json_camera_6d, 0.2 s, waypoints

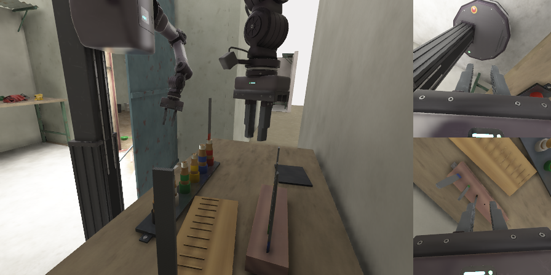R 107 -8 450, -4 97 23, -58 -21 78, 26. L -194 -72 1035, -22 98 5, 97 21 11, 30. Base. Camera 379, 2 -96 -28
{"right": {"position": [0.107, -0.008, 0.450], "rotation": [-0.811, 0.102, -0.575, -0.583, -0.210, 0.785], "gripper": 0.026}, "left": {"position": [-0.194, -0.072, 1.035], "rotation": [-0.097, -0.076, 0.992, 0.972, 0.209, 0.110], "gripper": 0.030}, "base": [0.000, 0.000, 0.000]}

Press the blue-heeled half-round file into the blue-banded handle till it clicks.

{"right": {"position": [0.114, 0.004, 0.427], "rotation": [-0.704, 0.127, -0.699, -0.709, -0.181, 0.681], "gripper": 0.026}, "left": {"position": [-0.193, -0.072, 1.035], "rotation": [-0.096, -0.076, 0.992, 0.972, 0.208, 0.110], "gripper": 0.030}, "base": [0.000, 0.000, 0.000]}
